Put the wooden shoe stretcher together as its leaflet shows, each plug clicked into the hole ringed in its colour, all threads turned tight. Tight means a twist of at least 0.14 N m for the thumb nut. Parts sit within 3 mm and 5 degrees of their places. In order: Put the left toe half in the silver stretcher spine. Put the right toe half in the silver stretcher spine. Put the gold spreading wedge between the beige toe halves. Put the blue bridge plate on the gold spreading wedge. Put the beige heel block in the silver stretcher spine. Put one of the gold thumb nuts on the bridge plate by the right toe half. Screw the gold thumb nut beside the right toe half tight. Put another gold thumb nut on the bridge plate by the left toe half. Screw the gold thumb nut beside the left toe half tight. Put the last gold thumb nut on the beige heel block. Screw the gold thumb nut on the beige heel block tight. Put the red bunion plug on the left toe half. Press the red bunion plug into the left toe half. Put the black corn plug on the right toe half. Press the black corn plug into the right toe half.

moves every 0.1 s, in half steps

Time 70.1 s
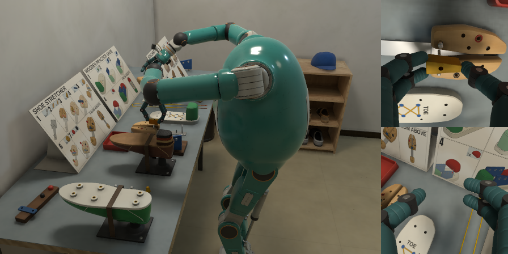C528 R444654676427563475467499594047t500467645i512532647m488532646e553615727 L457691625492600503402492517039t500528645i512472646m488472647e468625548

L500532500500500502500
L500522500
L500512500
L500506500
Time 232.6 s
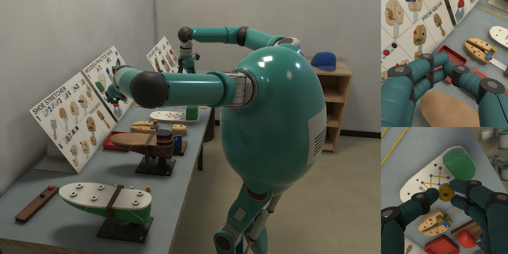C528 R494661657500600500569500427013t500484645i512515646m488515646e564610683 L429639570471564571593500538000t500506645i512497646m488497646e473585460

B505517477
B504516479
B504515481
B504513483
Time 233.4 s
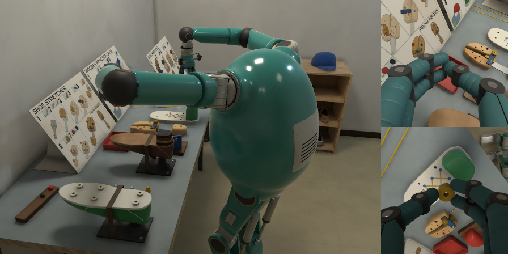C528 R495661658500600500562500421013t500484645i512515646m488515646e568610676 L422639577478564573596500529000t500506645i512497646m488497646e454585463

B501503496
hold
hold
hold
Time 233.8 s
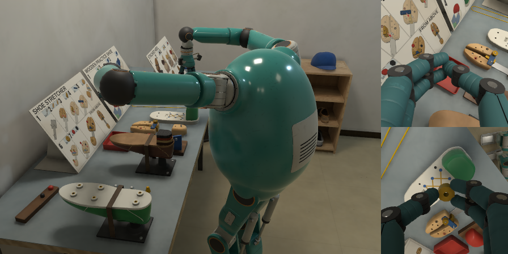C528 R495661658500600500561500421013t500484645i512515646m488515646e568610675 L421639578478564573596500529000t500506645i512497646m488497646e453585464

hold
hold
L517500512500498500500
L537506530498494500500
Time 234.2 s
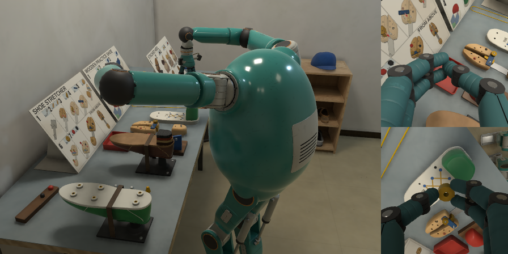C528 R495661658500600500561500421013t500484645i512515646m488515646e568610675 L424640579477564573595500530000t500506645i512497646m488497646e452585464

L550518553496490500500
L549528571496488498500
L547534584498488498500
L545538588498488498500
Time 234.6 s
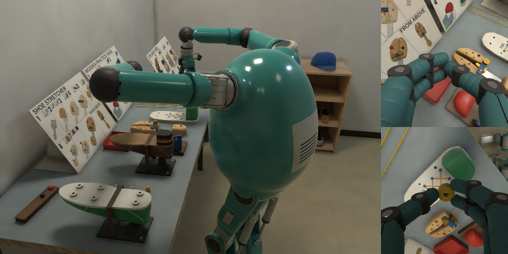C528 R495661658500600500561500421013t500484645i512515646m488515646e568610675 L434646595472567569593500537000t500506645i512497646m488497646e442589479

L547538586496488498500e449534618
L550536581496488498500e462534620
L561538572498488498500e474538619
L572542561498488498500e483542616
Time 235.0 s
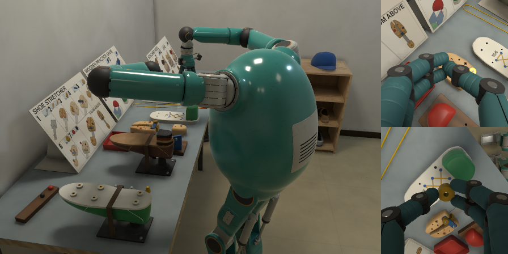C528 R495661658500600500561500421013t500484645i512515646m488515646e568610675 L446654611467569565589500545000t500506645i512497646m488497646e433597504

L581544546496488498500e493542613
L588544531496488498500e503542608
L592544517496490498500
R498500498500498500500 L593544507496490498500
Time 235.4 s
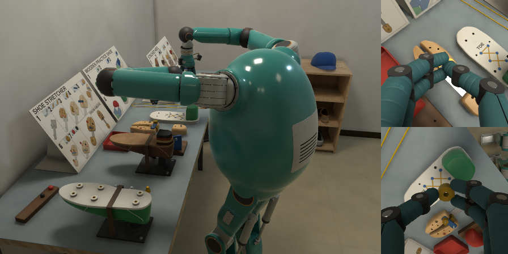C528 R495661658500600500561500421013t500484645i512515646m488515646e568610675 L465664617463571560585500552000t500506645i512497646m488497646e433607527

R484498483500492500500 L594542499498490498500
R467502467500482502500 L592546495498488498500
R447512449500472502500 L588550497496488498500
R434522438498466500500 L577548502496490498500
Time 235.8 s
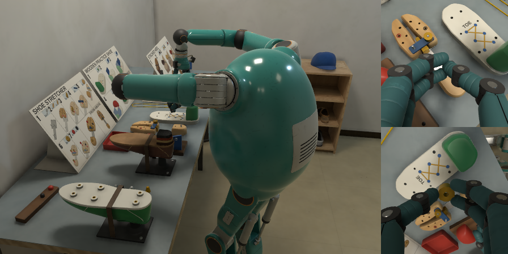C528 R486663650500600500573500432013t500484645i512515646m488515646e560611672 L484673616459573555581500559000t500506645i512497646m488497646e441619548

R429528433498462500500 L546534501498494498500
R433530436500462500500
R458518458500476500500
R484506483 L500500500
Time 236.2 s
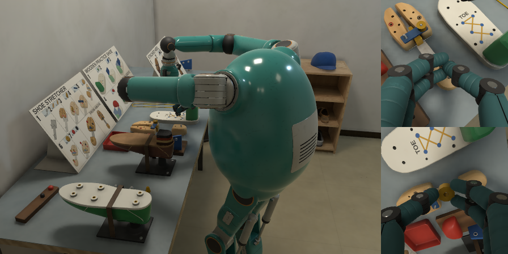C528 R475667639501600499586499449013t500484645i512515646m488515646e546614664 L488676616459573554579500561000t500506645i512497646m488497646e445623553

hold
hold
R500500500500500502500
R500500500
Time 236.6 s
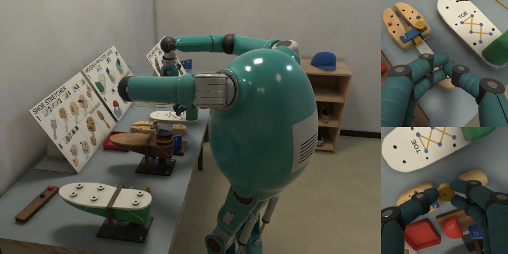C528 R475667639500600499586500449013t500484645i512515646m488515646e546614664 L488676616459573554580500561000t500506645i512497646m488497646e445623553

R493504495500496500500 L502504502496504496500
R482510484500490500500 L506514503489514493500
R467520471498482500500 L509520505485520491500
R454534460498474500500 L509522505485520489500
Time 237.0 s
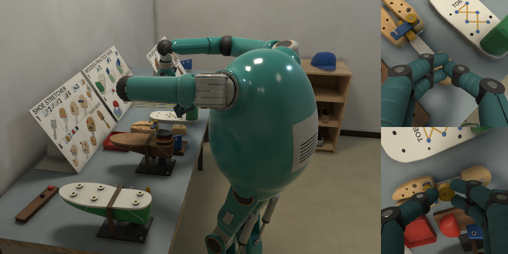C528 R470671635500600498591499457013t500484645i512515646m488515646e543615661 L490680617468579552585501552000t500506645i512497646m488497646e444622552

R447544453498468500500 L507516505489514491500
R447550449500466500500
R449554453500466500500
R453556456498468500500
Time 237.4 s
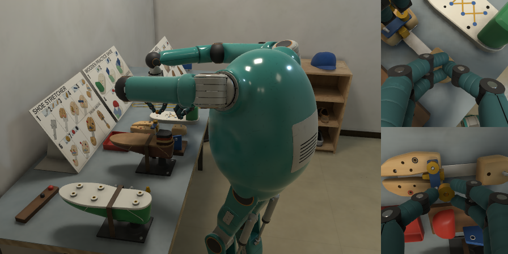C528 R459682624502600498598498482013t500484645i512515646m488515646e531620648 L490681617472582550587500548000t500506645i512497646m488497646e443622550

R465552467498472500500
R480542484500480502500
R491528495500488502500
hold
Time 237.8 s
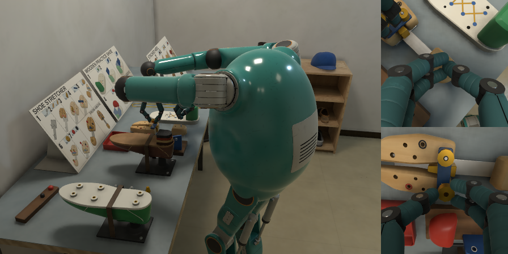C528 R455690621502600498600498495013t500484645i512515646m488515646e527624641 L490681617472582550587500548000t500506645i512497646m488497646e443622550

R500504500
hold
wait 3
R502500500
hold
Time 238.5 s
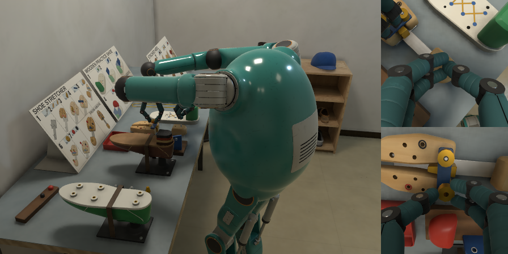C528 R455690621502600498600498495013t500484645i512515646m488515646e527624641 L490681617472582550587500548000t500506645i512497646m488497646e443622550

hold
hold
R496504496
R491510495
R493510495
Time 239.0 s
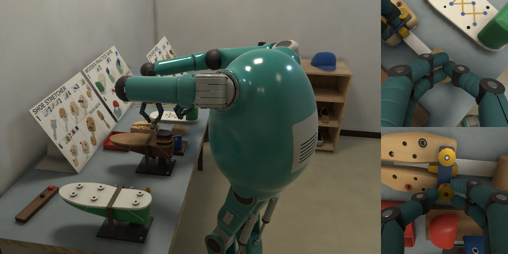C528 R455691620502600498600498495013t500484645i512515646m488515646e526625639 L490681617472582550587500548000t500506645i512497646m488497646e443622550

R498508498
R500506500
R500506500
R500506500
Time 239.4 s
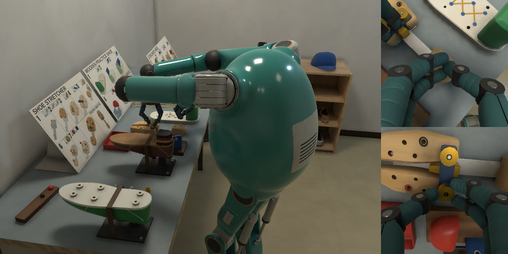C528 R454692620502600498600498495013t500484645i512515646m488515646e526625639 L490681617472582550587500548000t500506645i512497646m488497646e443622550

R500506500
hold
hold
hold
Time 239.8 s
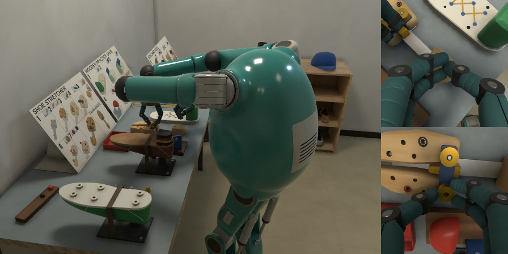C528 R454693620502600498600498495013t500484645i512515646m488515646e526626638 L490681617472582550587500548000t500506645i512497646m488497646e443622550

R500502500
R500506500
R500508500
R500506500
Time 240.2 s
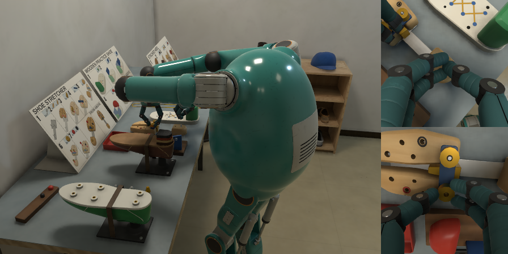C528 R454694620502600498600498495013t500485645i512515646m488515646e526626638 L490681617472582550587500548000t500506645i512497646m488497646e443622550

R500504500
hold
hold
R500500502500544500500e501496508 L502516498500502500500e500504502
R500500502500590500500 L504532496
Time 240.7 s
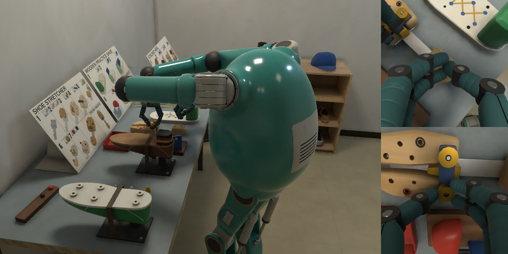C528 R454695620501600498600498491013t500485645i512515646m488515646e526626639 L491682617472582550588500548000t500506645i512497646m488497646e443622550

R500500504500610500500 L504538496
R502500502500610498500 L502534496
R502500502500610498500 L502528498
R502500502500610498500 L502522500
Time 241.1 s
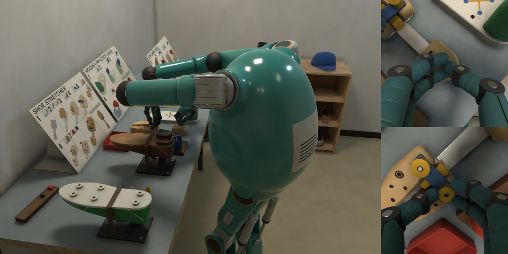C528 R455695620499600497555498417013t500485645i512515646m488516646e528628641 L491690616473582550588500548000t500506645i512497646m488497646e443627550

R502500500500612500500e507504505 L500518500
R502500500500612500500 L500516500
R500500500500612498500
R500502500500612498500
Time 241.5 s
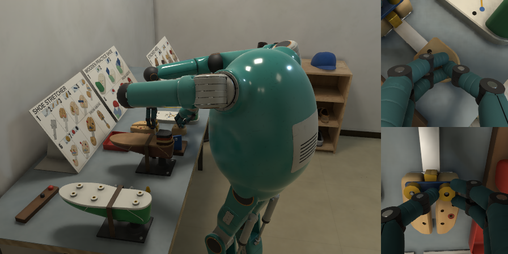C528 R455695620496600499486498401013t500485645i512515646m488516646e529630641 L491692617472582551588500548000t500506645i512497646m488497646e444628550

R500500500500610500500 L500506498
R500500500500610500500e500506500
R500500500500610498500
R498500500500610498500
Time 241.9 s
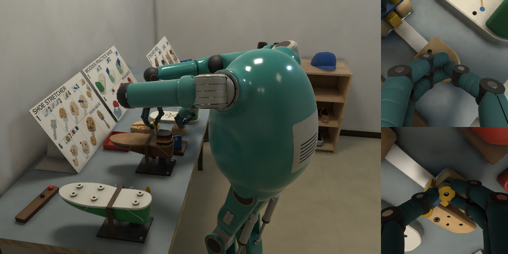C528 R455695620497600501413498451013t500485645i512515646m488515646e529632641 L491692616473582551588500548000t500506645i512497646m488497646e444628550

R498502500502612500500
R498500500502612500500
R498500500500610500500
R496500500500610500500
